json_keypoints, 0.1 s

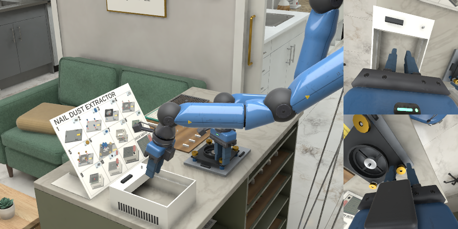R 448 -132 56, 0 0 -100, -43 91 0, 32. L 716 34 131, 23 -20 -95, -64 -77 1, 24. Base. Camera 803 1247 864, -11 -91 -40, -99 13 -2
{"right": {"points": [447.8, -132.4, 176.0, 458.9, -155.9, 56.0, 436.6, -108.5, 56.1]}, "left": {"points": [688.3, 58.5, 244.7, 702.4, 17.5, 130.7, 730.5, 51.2, 130.5]}, "base": [0.0, 0.0, 0.000]}

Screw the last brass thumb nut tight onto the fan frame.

{"right": {"points": [448.1, -132.4, 175.7, 467.5, -149.7, 55.7, 428.5, -114.8, 55.8]}, "left": {"points": [688.3, 58.5, 244.6, 702.5, 17.4, 130.6, 730.5, 51.1, 130.4]}}
